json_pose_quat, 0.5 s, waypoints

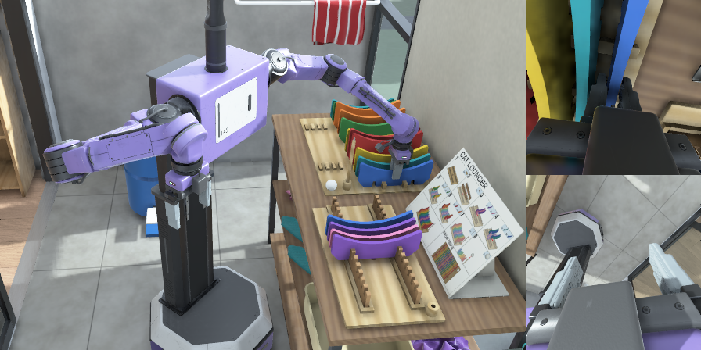R 329 -428 419, 0 0 -100, 0 -100 0, 94. L 476 519 62, 0 1 -100, 68 -73 -1, 20. Base. Camera 1026 -1141 1244, -46 67 -59, 81 59 4
{"right": {"position": [0.329, -0.428, 0.419], "rotation": [0.000, 1.000, 0.000, 0.001], "gripper": 0.094}, "left": {"position": [0.476, 0.519, 0.062], "rotation": [0.003, -0.930, -0.367, 0.000], "gripper": 0.020}, "base": [0.000, 0.000, 0.000]}

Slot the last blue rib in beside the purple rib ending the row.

{"left": {"position": [0.476, 0.519, 0.065], "rotation": [0.004, -0.930, -0.367, -0.001], "gripper": 0.007}}
